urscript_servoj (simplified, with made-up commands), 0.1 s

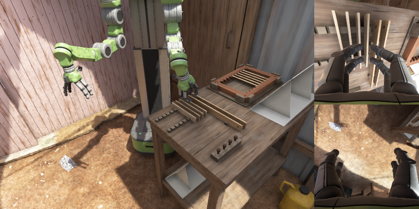R joints 15 5 72 39 113 156 17, 542 -321 140, 0 0 -100, 15 99 0, 126, tips 18 -74 147, 18 74 147, -18 74 147, -18 -74 147. L joints 8 -3 77 33 90 162 48, 484 323 99, -23 24 -94, -67 66 34, 16, tips 19 16 146, 18 -16 147, -18 -16 147, -18 16 146. Torso joints 696. Base. Camera 1407 313 722, -79 -16 -59, -14 99 -7
right: servoj([0.2609, 0.0836, 1.2633, 0.6757, 1.9672, 2.7253, 0.2888])
right: rq_move(0)
right: set_thumb([0.018, -0.074, 0.147])
right: set_index([0.018, 0.074, 0.147])
right: set_middle([-0.018, 0.074, 0.147])
right: set_ring([-0.018, -0.074, 0.147])
left: servoj([0.1414, -0.0569, 1.3517, 0.5716, 1.5731, 2.8215, 0.8402])
left: rq_move(222)
left: set_thumb([0.019, 0.016, 0.146])
left: set_index([0.018, -0.016, 0.147])
left: set_middle([-0.018, -0.016, 0.147])
left: set_ring([-0.018, 0.016, 0.146])
set_torso([0.696])
set_base([0.000, 0.000, 0.0000])

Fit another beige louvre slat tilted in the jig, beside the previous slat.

right: servoj([0.2612, 0.0826, 1.2655, 0.6746, 1.9666, 2.7267, 0.2875])
left: servoj([0.0791, 0.0567, 1.1671, 0.6586, 1.6498, 2.8172, 0.9323])
left: set_middle([-0.018, -0.015, 0.147])
set_base([0.000, 0.000, 0.0002])
